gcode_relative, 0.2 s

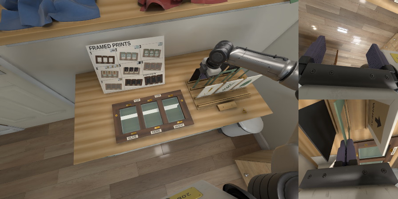R 474 -442 976, 0 0 -100, -99 11 0, 1. L 220 380 1282, 0 0 -100, 0 -100 0, 94. Base. Head -20 66. Camera 216 -20 1519, 38 -14 -91, -34 -94 0

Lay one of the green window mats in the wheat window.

T1 G91 G1 X0.0 Y0.1 Z6.9 A0.0 B0.0 C0.0 S0.0
